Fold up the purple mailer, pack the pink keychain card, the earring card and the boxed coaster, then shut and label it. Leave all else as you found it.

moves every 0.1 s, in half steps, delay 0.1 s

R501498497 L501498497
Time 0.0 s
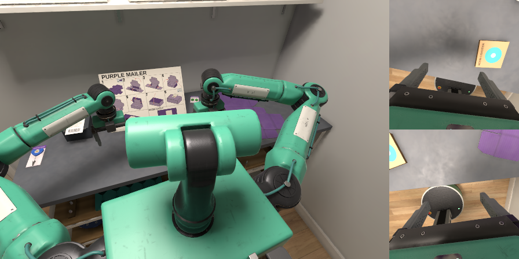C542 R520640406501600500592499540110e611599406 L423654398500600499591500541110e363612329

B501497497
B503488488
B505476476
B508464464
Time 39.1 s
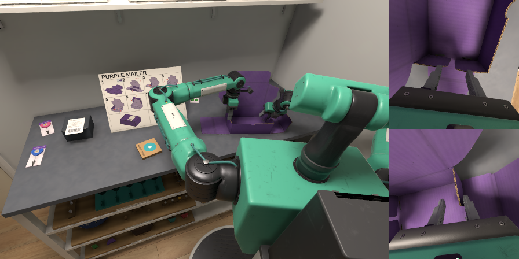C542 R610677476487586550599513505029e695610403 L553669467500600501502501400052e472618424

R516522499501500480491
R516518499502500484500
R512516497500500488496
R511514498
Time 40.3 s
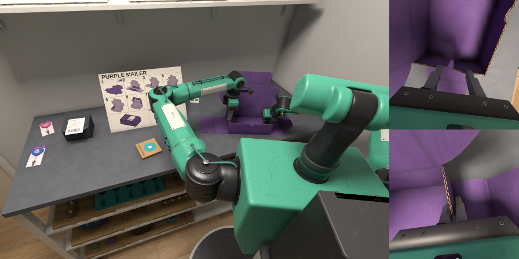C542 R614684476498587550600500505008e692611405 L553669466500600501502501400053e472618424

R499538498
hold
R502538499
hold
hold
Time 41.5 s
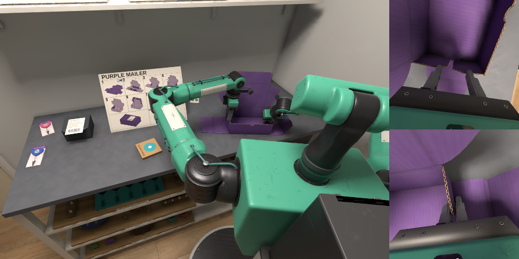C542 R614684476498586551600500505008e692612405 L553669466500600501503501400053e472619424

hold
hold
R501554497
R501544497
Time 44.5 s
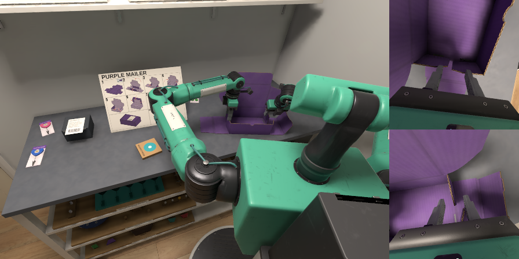C542 R615667472498591542600500503044e694603403 L553670466501600499502499400048e472619424

R573458488480502520500
R590482497483500530500
R591498501487500532500
R576520503491500530500
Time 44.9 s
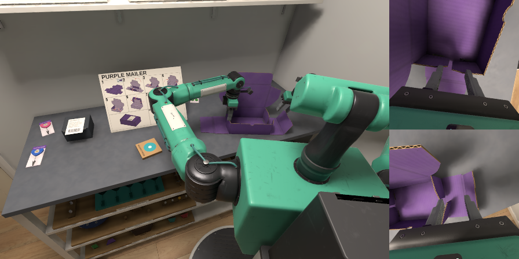C542 R633659470480593530598520501044e710605390 L553670466500600499502499400048e471619423

R554538506491498527500e540540462
R521554503495498518500
R493564500498500511500
R478568500500500507500
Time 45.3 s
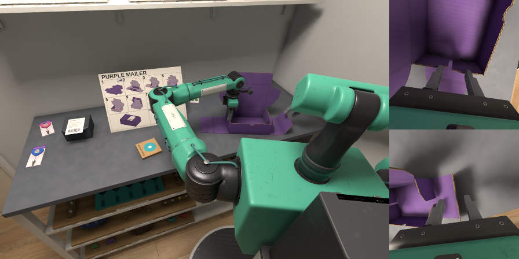C542 R638670470466591526594535500044e715613385 L553670466500600499502499400048e471619423

R479562501502500506500
R488540500
hold
hold
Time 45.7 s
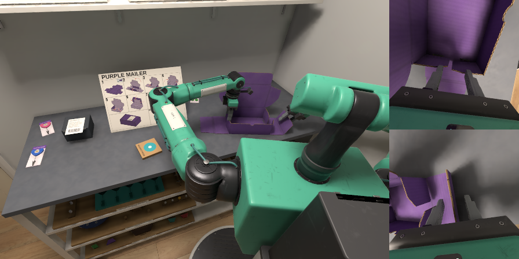C542 R636678470464589526593537501044e715618386 L553670466500600499502499400048e472619424

hold
R497502499498500501460
R496502500497500499460
R496502500497500499468
R496500500499500498500
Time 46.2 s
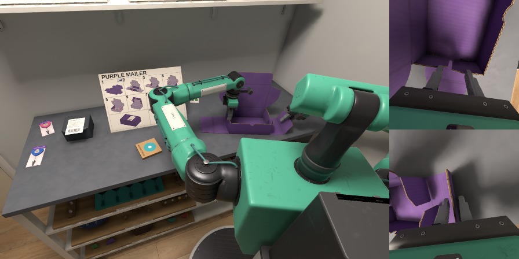C542 R636679470464590525593537500003e714618386 L553670466500600499502499400048e472619424

R491496501500500486500
R486492500500500471500
R483486499501500464500e458458541
R481482500501500464500e452454543
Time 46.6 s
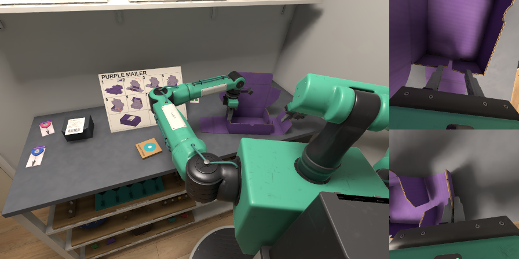C542 R635678470478594525597523500002e709612392 L553670466500600499502499400048e471619423

R478474500500498467500
R476468499498498468500 L502534499
R468462499499500469500
R461460499499500472500
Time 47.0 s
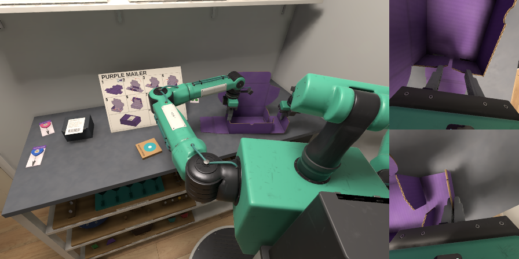C542 R633672470506596526600494500002e698602400 L553670466500600499502499400048e472619424

R450460499499500477500
R438462497498500482500
R430466495499500487500
R423472495497498492500
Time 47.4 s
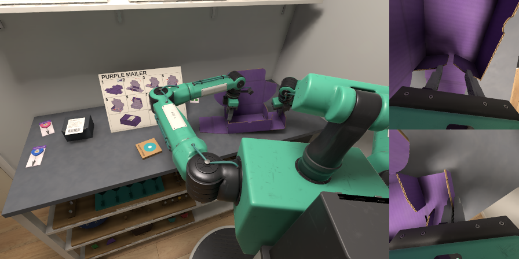C542 R628665471526593526596473500002e687596406 L553669466499600498501498400049e472619424

R417482494498498497500
R419488495498498501500
R433494496498496508500
R451496494498496516528
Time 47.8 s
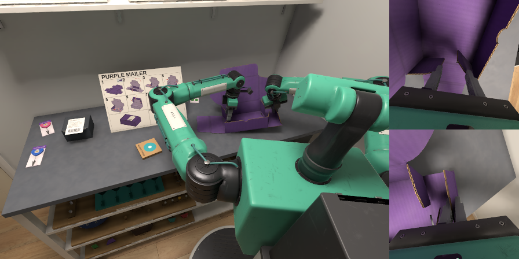C542 R619661471540588526591458499008e673592411 L552669465498600497501497400050e471619423

R472496494498498523500
R513492501499502524517
R540486503498500527500
R549476502498500530508e584504460
